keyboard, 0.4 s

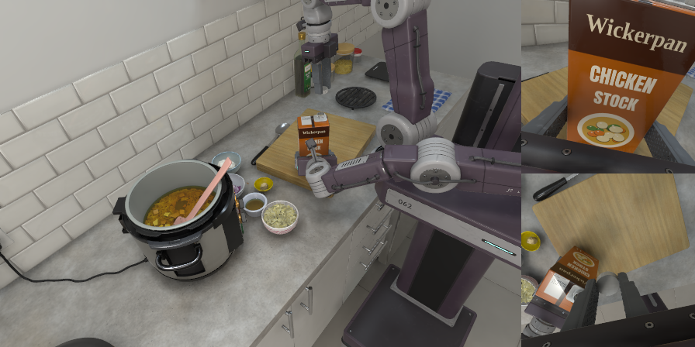R 140 505 914, 8 99 -8, 70 0 71, 30. L 101 695 821, 3 43 90, 100 0 -3, 91. Camera 807, -7 68 73, 99 10 0

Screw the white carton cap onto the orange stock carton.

R> d1 x30 L> x10
